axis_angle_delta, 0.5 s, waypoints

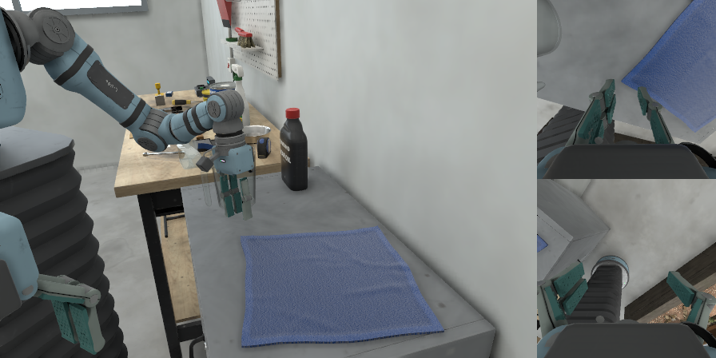R 553 -212 1126, 0 0 -100, 0 -100 0, 120. L 381 350 977, 10 -5 -99, 95 -30 11, 36. Camera 835 -284 1391, -47 79 -41, 87 49 -5

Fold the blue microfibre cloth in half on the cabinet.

right position: 0.0 0.0 0.0; rotation: 0.69 0.72 -0.03 0.1
left position: 0.2 -0.9 -5.5; rotation: 0.24 0.34 0.91 6.9
